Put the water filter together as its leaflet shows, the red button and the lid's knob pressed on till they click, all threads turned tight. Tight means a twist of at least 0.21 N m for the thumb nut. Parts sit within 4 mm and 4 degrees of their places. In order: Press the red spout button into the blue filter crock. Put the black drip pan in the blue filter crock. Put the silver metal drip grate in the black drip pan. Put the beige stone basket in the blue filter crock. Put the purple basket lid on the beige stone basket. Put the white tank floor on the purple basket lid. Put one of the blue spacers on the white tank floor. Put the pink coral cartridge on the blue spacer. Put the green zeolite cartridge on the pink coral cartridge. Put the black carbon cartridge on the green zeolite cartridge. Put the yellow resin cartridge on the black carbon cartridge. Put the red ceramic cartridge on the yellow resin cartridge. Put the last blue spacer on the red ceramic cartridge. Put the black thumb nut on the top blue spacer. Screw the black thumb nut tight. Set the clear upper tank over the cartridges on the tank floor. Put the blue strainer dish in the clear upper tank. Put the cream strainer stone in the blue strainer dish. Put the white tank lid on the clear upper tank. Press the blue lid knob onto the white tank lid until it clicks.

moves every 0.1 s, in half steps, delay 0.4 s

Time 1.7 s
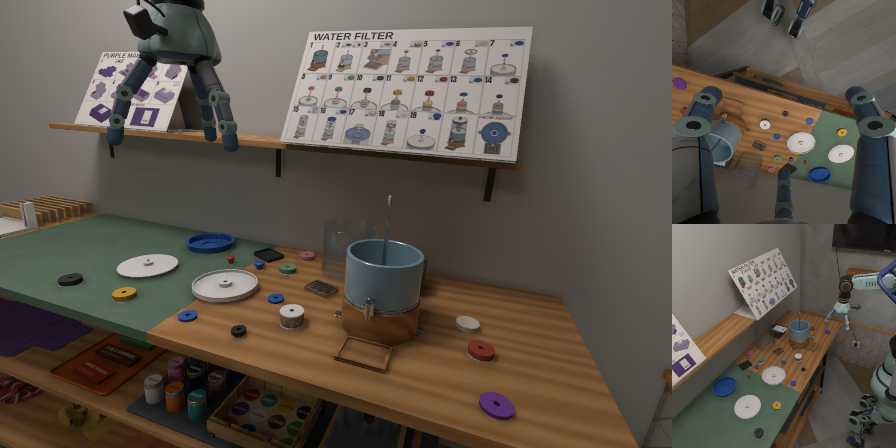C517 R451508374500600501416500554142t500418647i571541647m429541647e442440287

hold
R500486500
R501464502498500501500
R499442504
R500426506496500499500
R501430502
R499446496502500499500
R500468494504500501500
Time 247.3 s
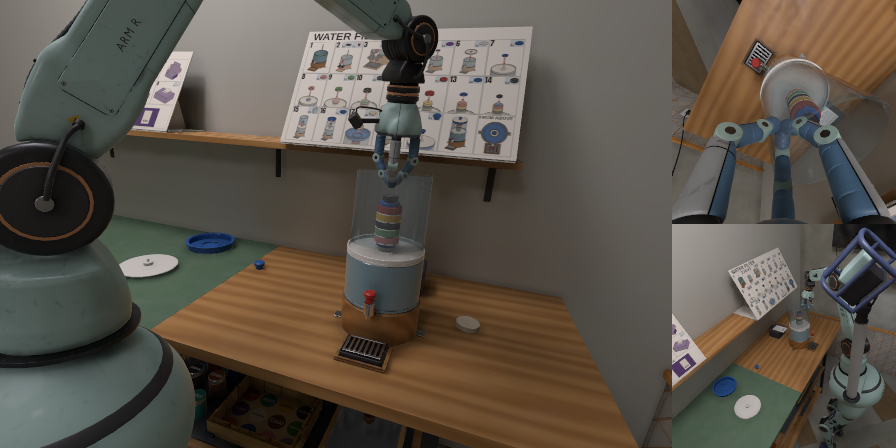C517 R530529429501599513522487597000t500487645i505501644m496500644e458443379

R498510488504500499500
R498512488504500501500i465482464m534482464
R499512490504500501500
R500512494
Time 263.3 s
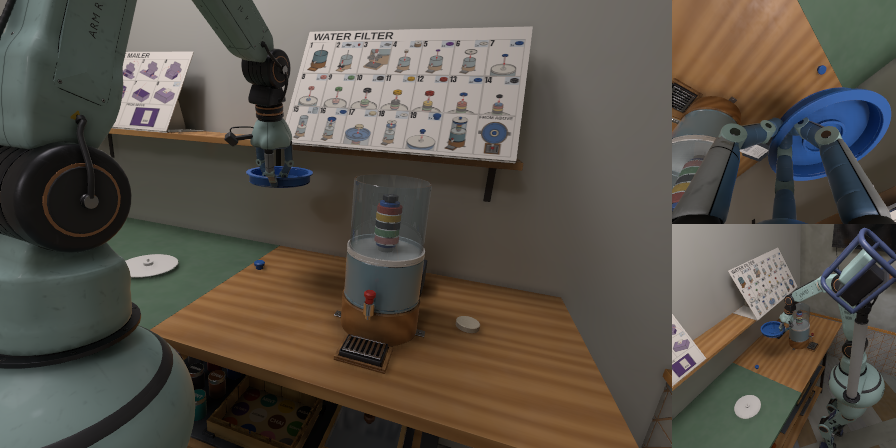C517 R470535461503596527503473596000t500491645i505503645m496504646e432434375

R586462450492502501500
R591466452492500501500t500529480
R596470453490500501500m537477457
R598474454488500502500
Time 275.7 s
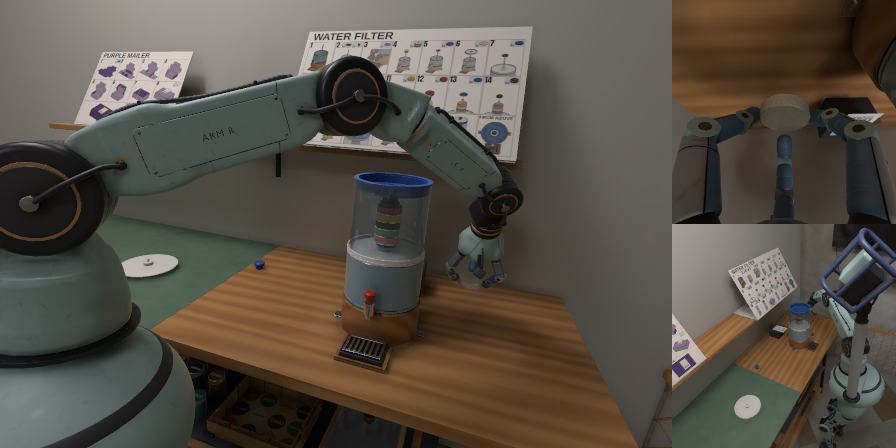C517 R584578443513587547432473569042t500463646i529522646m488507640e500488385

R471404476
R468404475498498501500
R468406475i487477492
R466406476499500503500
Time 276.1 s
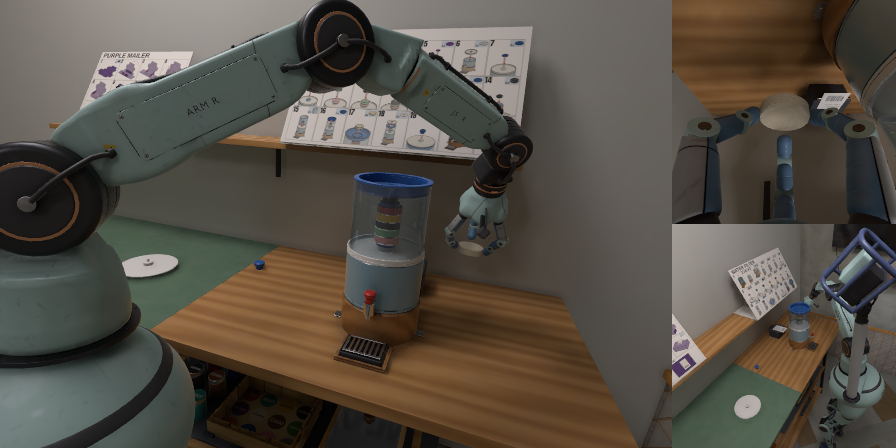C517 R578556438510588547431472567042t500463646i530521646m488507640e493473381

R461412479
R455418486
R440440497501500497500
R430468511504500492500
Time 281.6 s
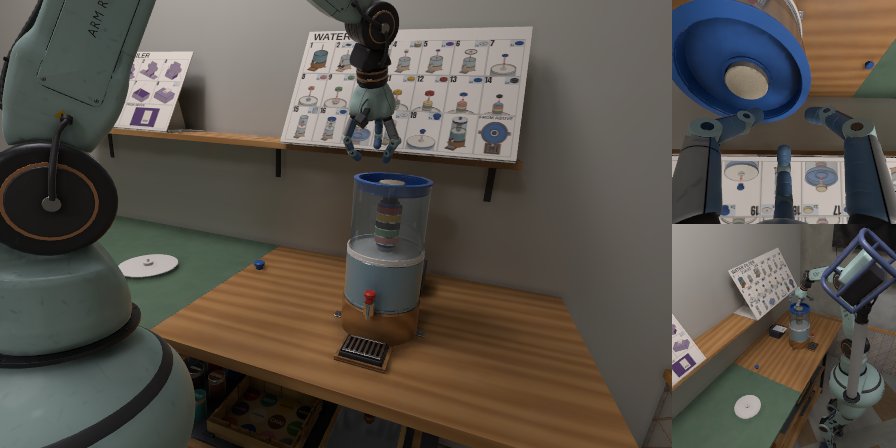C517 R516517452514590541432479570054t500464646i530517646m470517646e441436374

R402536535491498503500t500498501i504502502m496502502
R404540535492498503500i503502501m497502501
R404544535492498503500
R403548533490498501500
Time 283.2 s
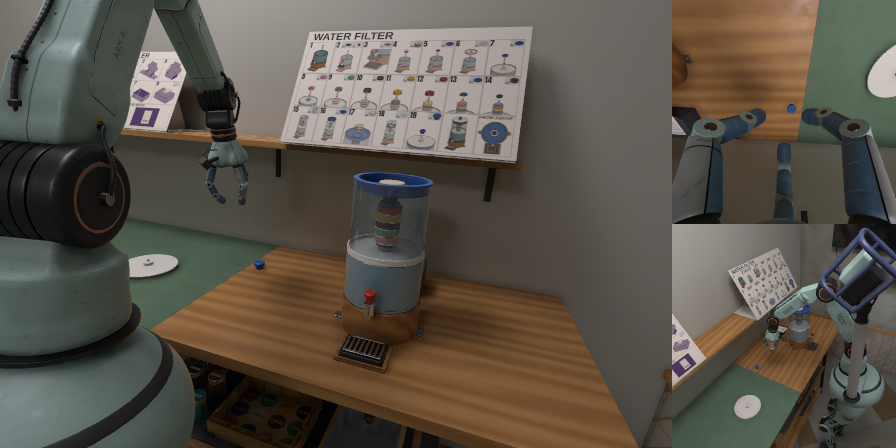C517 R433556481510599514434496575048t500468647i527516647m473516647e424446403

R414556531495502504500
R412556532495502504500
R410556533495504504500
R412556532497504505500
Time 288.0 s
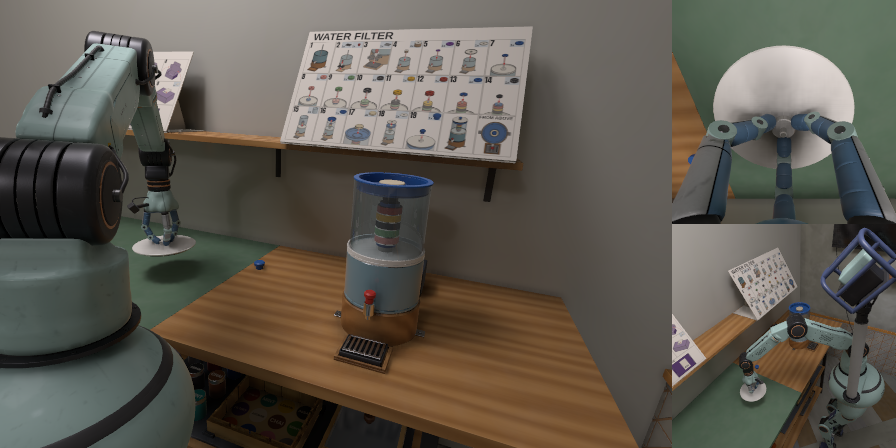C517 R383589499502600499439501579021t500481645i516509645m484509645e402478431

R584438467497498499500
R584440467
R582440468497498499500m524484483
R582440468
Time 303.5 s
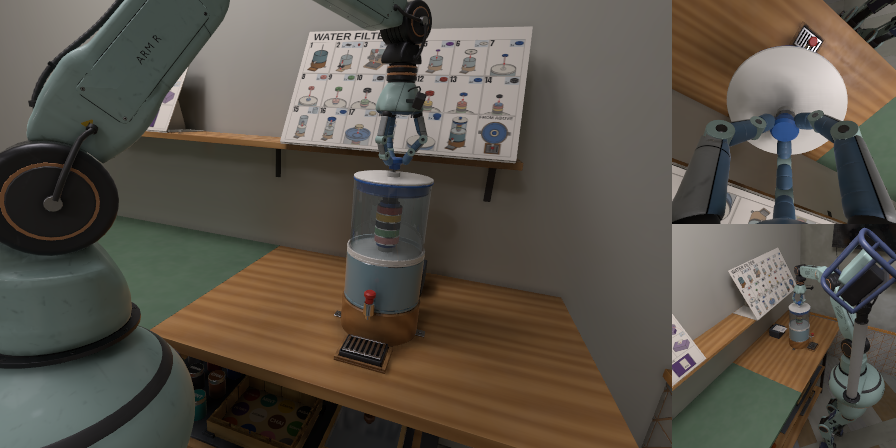C517 R533519443504600504405503530026t500480645i519511645m482511645e462449388

R500516500
R500516500
R500518500
R500520500499500503500
hold
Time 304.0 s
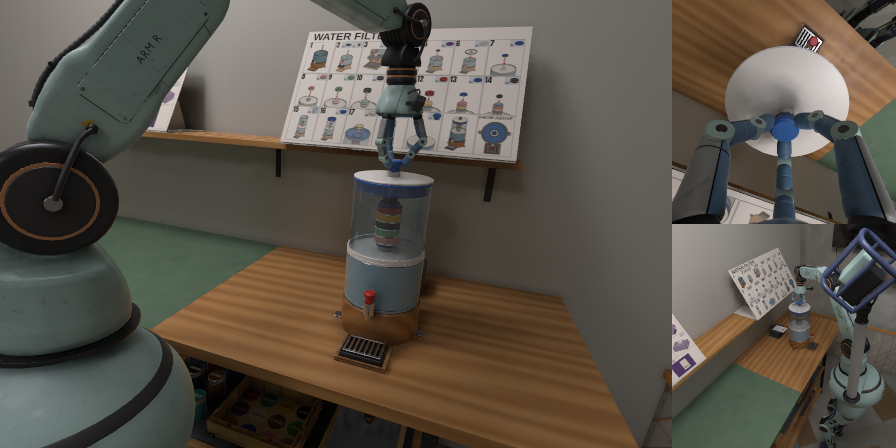C517 R533520443504600504405503530026t500480645i519511645m482511645e462449388

Ri463478469m538478468
hold
hold
R500512500
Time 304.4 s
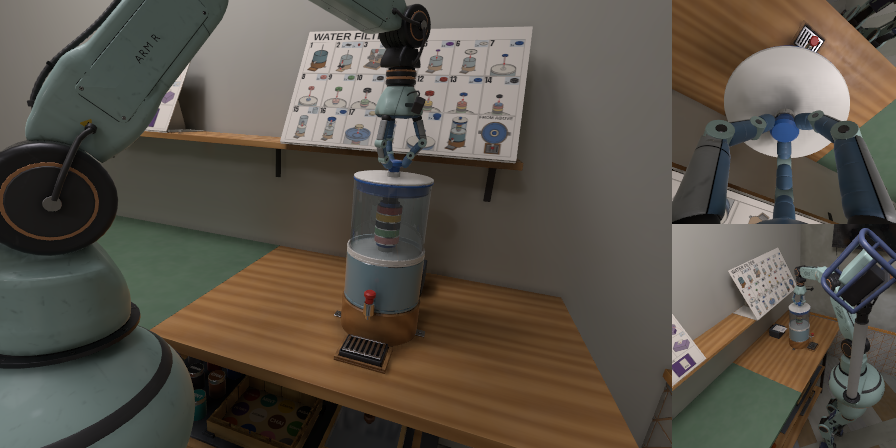C517 R533520443504600504404503530026t500480645i518511645m482511645e462449388

R500506500
R500502500
R500500500
R500500500
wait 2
Rt500517492i478487488m521487488
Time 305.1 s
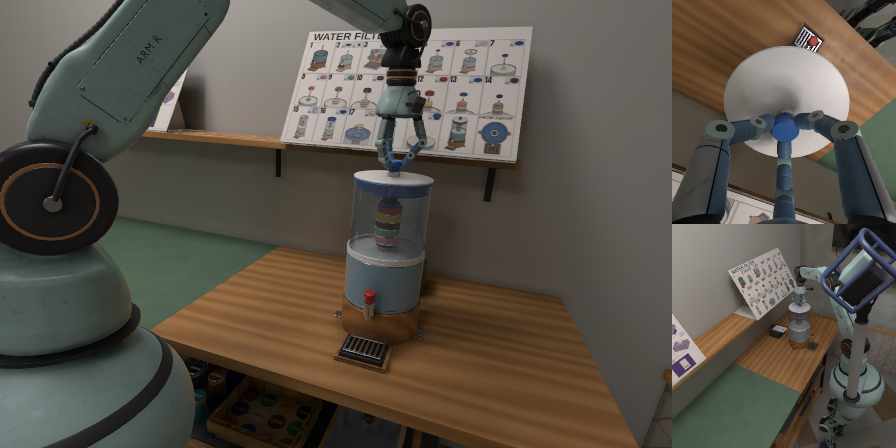C517 R533520443504600504405502530026t500480645i519511645m482511645e462449388

Rt500501500i499500500m501500500
R500500500t500498500i501501500m499501500
Rt500496500i503502500m497502500
Rt500489500i509505500m491505500
Rt500483500i514508500m485508500
Rt500488501i511506501m488506501
Ri505503501m494503501
Ri501500500
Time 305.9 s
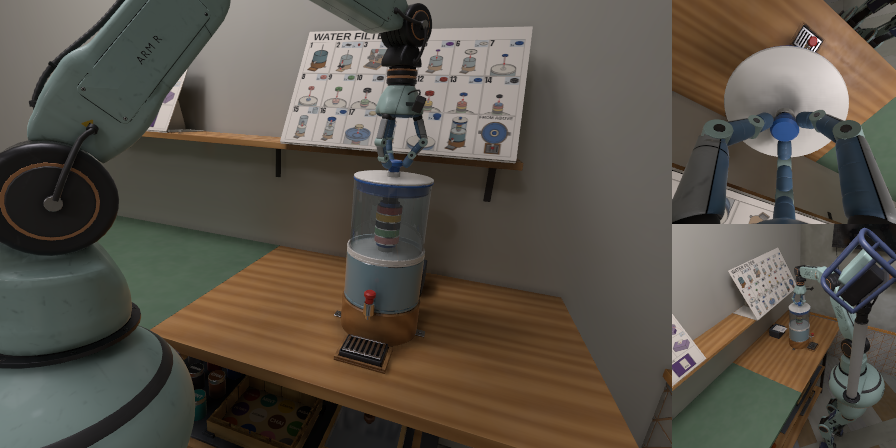C517 R533520443504600504405502530033t500476645i522513646m479513646e462449388

hold
hold
hold
R500488500
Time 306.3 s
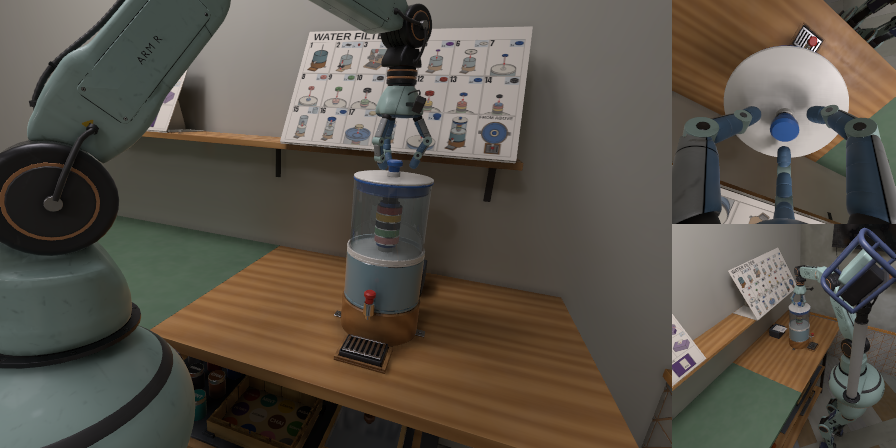C517 R533520443504600504405502530060t500462646i533519646m467519647e462449388

R500466500
R491452492
R476448479
R458456464
R441474450
R434486442
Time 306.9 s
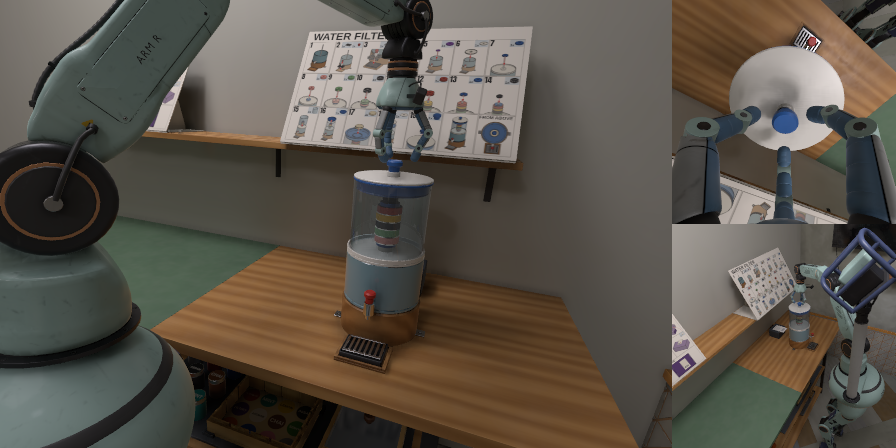C517 R533514442504600504405502530060t500462646i533519646m467519647e461448387

R434488442
R441490450
R456492462
R473496477
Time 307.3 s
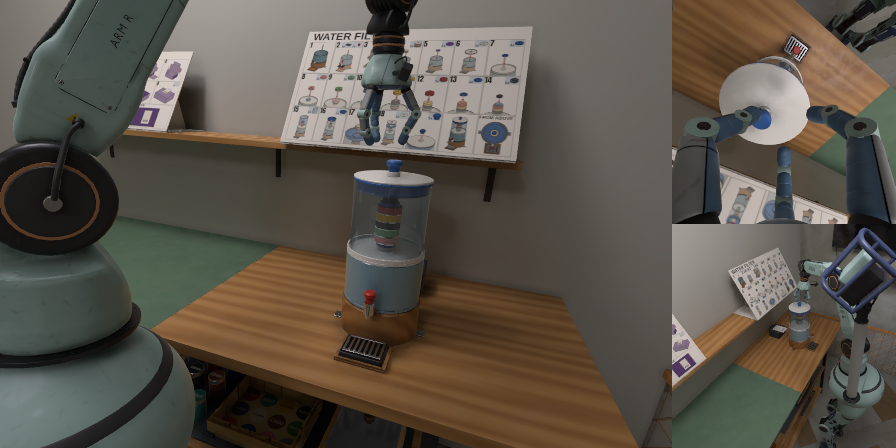C517 R521507432504600504405503530060t500462646i533519646m467519647e449439378

R489498493
R497500499
hold
hold
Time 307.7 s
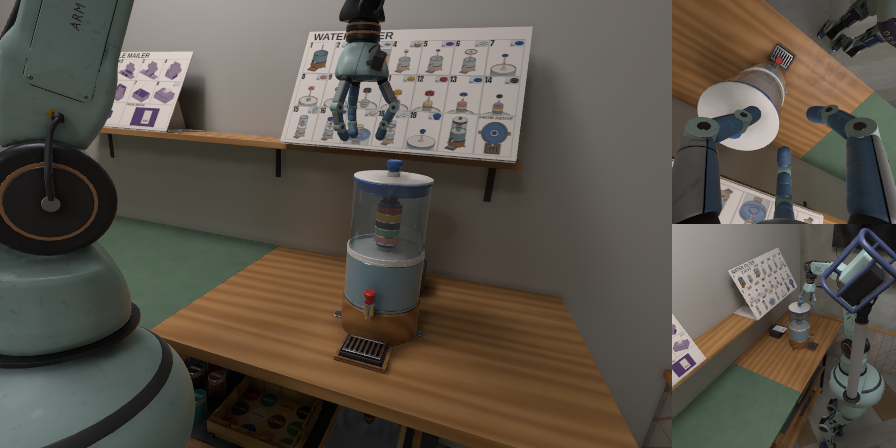C517 R511505423504600504405503530060t500462646i533519646m467519647e439434370

hold
hold
hold
hold
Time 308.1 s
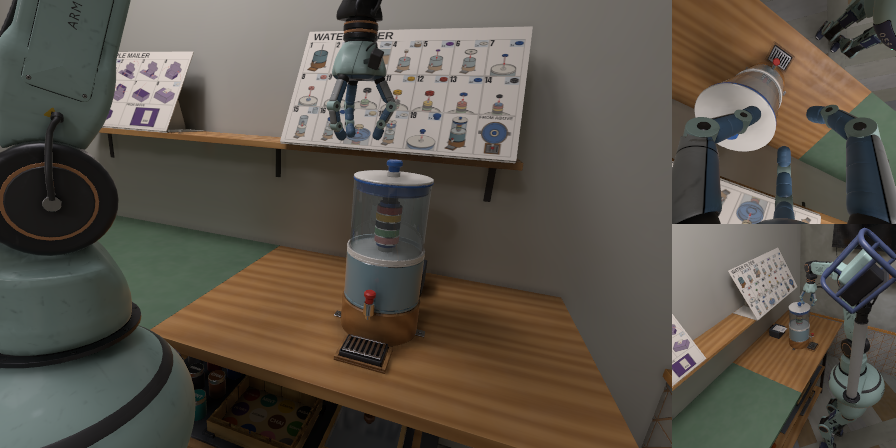C517 R510505423504600504405502530060t500462646i533519646m467519647e439434370

hold
hold
hold
hold
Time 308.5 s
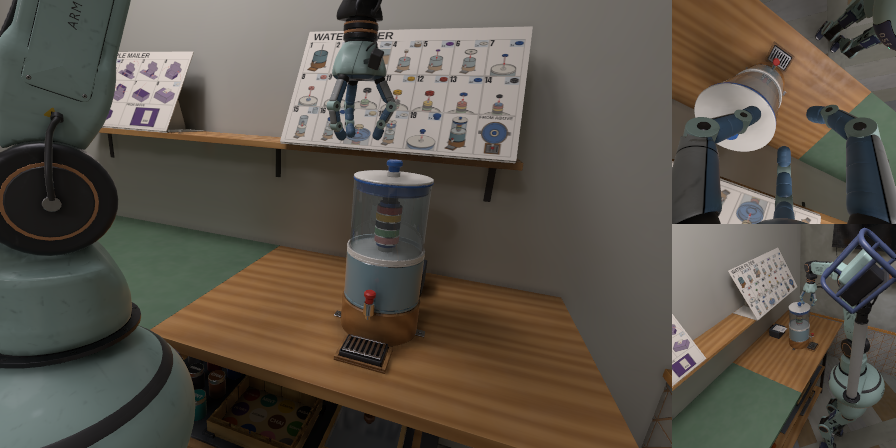C517 R510505423504600504405502530060t500462646i533519646m467519647e439434370

hold
hold
hold
hold
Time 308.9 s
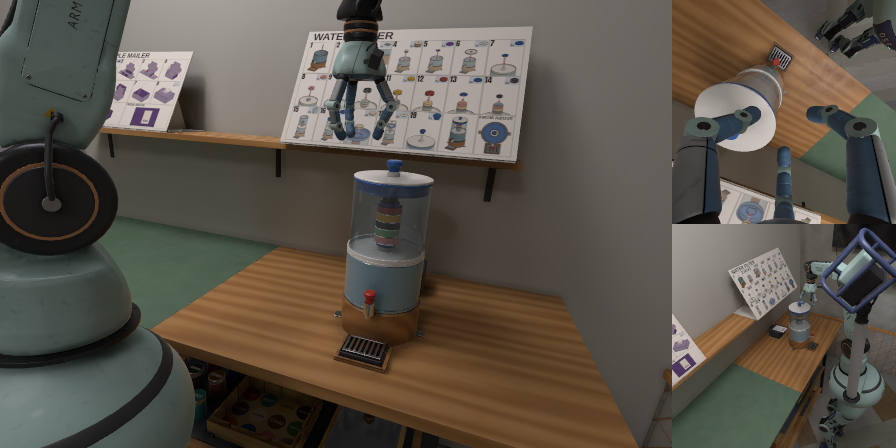C517 R510505423504600504405502530060t500462646i533519646m467519647e439434370

done
